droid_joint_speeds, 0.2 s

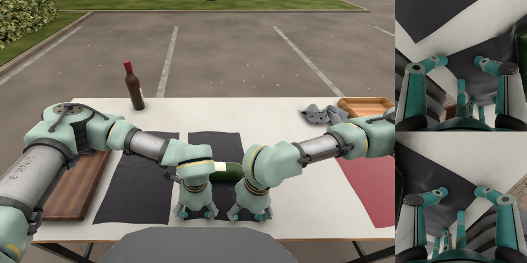R joints 86 36 -111 134 98 -91 -53, 332 -143 835, 0 0 -100, -100 0 0, 59, tips 0 -38 147, 33 19 146, -32 19 146. L joints 80 14 -102 121 -136 99 79, 338 5 835, 0 0 -100, 100 0 0, 59, tips 0 37 146, 33 -19 146, -32 -18 146. Torso joints 359. Base. Head 0 45. Camera 106 -1 1396, 71 0 -71, 0 -100 0

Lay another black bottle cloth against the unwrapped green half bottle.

[0.00, -0.01, 0.00, -0.01, 0.00, 0.00, 0.00, 0.58, 0.000, 0.000, 0.000, 0.000, 0.000, 0.000, 0.000, 0.000, 0.000, 0.00, 0.00, 0.00, -0.02, 0.00, -0.01, -0.02, 0.58, 0.000, 0.000, 0.000, 0.000, 0.001, 0.005, 0.000, 0.000, 0.000, -0.001, 0.000, 0.000, 0.00, 0.00, 0.00]
